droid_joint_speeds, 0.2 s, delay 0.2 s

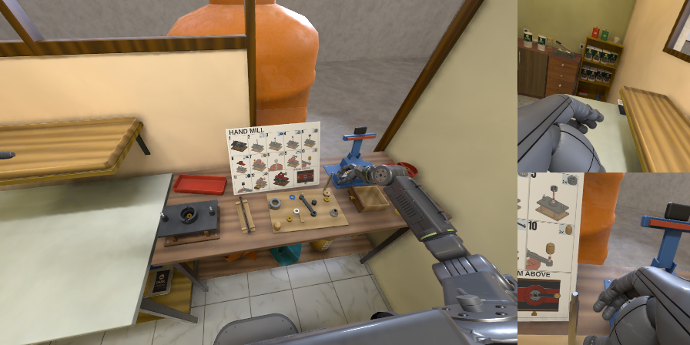R joints 13 50 -6 83 60 -49 30, 566 -426 126, 21 45 -87, 91 -42 0, 25, tips 12 20 105, 20 58 105, 5 58 105, -8 34 56, -18 33 50. L joints 13 142 -4 142 -111 78 5, 398 420 482, 79 25 -56, 30 -95 0, 81, tips 13 10 103, 18 -89 104, 3 -89 105, -11 -90 102, -24 -88 86. Torso joints 776. Base. Head -9 46. Camera 132 -13 668, 69 -10 -72, -15 -99 0

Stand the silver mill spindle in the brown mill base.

[0.15, -0.20, -0.14, -0.30, -0.07, 0.13, -0.16, 0.68, 0.000, 0.000, 0.000, 0.000, 0.000, 0.000, 0.000, 0.000, 0.000, 0.000, 0.000, 0.000, 0.000, 0.000, 0.000, 0.00, 0.00, 0.00, 0.00, 0.00, 0.00, 0.00, 0.00, 0.000, 0.000, 0.000, 0.000, 0.000, 0.000, 0.000, 0.000, 0.000, 0.000, 0.000, 0.000, 0.000, 0.000, 0.000, 0.000, 0.000, 0.000, 0.00, 0.00, 0.00]
